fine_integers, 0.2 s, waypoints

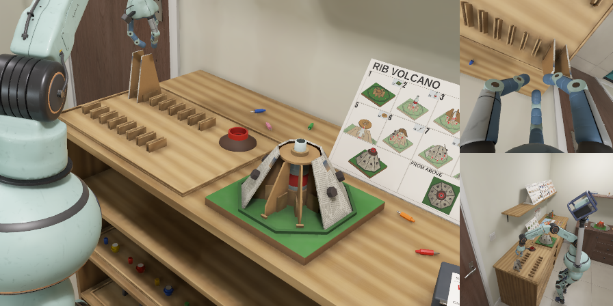R 552 380 1008, 20 -3 -98, 11 99 -1, 26, tips 0 -21 147, 18 11 146, -18 10 146. Base. Camera -461 -985 1567, 62 62 -49, 71 -70 3
55225,37995,100828,1531,29361,-314,2616,0,-2131,14681,1837,1072,14649,-1794,1024,14620,0,0,0

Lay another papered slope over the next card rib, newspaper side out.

55708,41041,98269,-38,29189,-376,2686,0,-2185,14630,1736,1105,14606,-1787,1056,14614,-14,64,1
